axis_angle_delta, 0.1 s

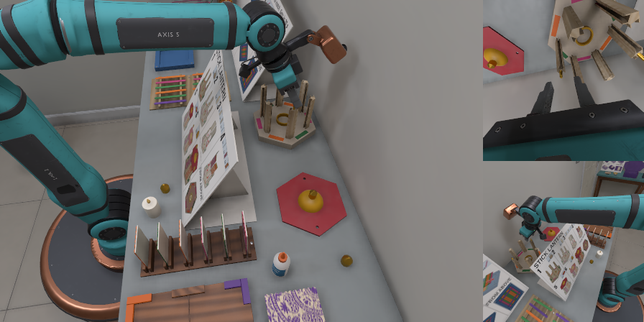R 529 376 183, 38 22 -90, -51 86 -1, 40. Base. Camera 648 -237 700, -25 55 -79, 92 39 -2

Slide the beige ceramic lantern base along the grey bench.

position: 0.0 0.2 -0.8; rotation: 0.47 -0.21 0.86 0.4
